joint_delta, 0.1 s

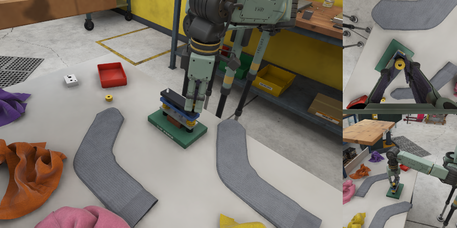R joints -92 112 79 90 68 100 -131, 600 357 128, 0 0 -100, 77 64 0, 22. Torso joints 540. Base. Camera 959 652 480, -52 -55 -66, -77 64 7

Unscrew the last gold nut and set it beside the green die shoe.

R499509507500491493217496 B500500500
